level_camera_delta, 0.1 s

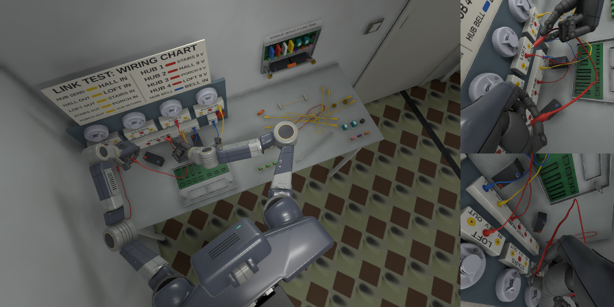R -279 1147 497, -77 0 63, -16 97 -20, 0, tips 15 39 125, 16 54 126, 6 45 64, -10 42 57, -22 42 51. L -450 1157 415, -8 98 -16, -48 -18 -86, 1, tips 18 -34 107, 19 -55 109, 7 -45 63, -10 -43 56, -22 -42 51. Base. Camera 1474, -3 93 36, 100 3 0

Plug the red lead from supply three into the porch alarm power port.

R500500500t501510497i502488496m500499501r500499501l500500500 L500500500500500500499t501486493i503513491m500500500r500500501l500500500 B500500500
